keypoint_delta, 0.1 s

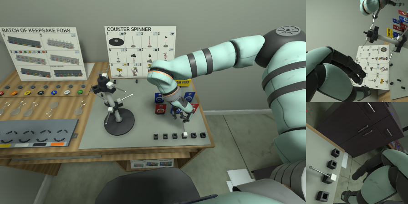R 113 411 235, -6 99 -15, 93 0 -37, 14, tips 13 21 105, 13 58 106, 6 37 62. L -412 240 151, 10 80 59, -78 43 -45, 14, tips 12 -26 105, 20 -53 106, 6 -53 105. Base. Head -10 48. Camera 551, 1 79 61, 100 -2 0

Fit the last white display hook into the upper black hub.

R519534496511498482506498499t500500500i500500500m500500500 L500500500t500500500i500500500m500500500 B500500500
